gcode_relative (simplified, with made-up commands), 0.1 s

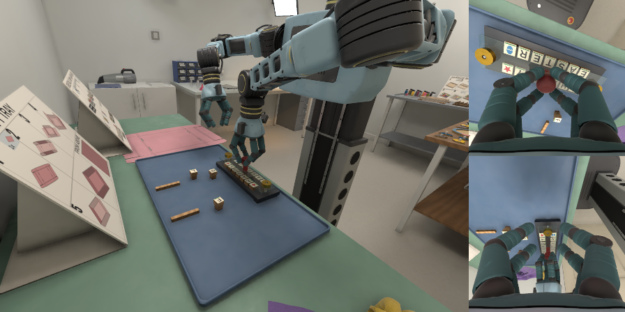R 330 -184 143, 0 34 -94, -100 0 0, 35, tips 19 -25 131, 19 26 131, -19 25 131, -19 -25 131. L 325 4 83, 0 0 -100, -34 94 0, 7, tips 19 12 130, 19 -11 130, -19 -12 130, -19 11 130. Base. Camera 671 471 374, -49 -75 -44, -85 52 6

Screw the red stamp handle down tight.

T1 G91 G1 X0.0 Y0.0 Z0.0 A0.0 B0.0 C0.0 S34.4
T2 G91 G1 X0.0 Y0.0 Z0.0 A0.0 B0.0 C0.0 S21.1
T2 M100 (middle) 0.0 -1.3 0.4
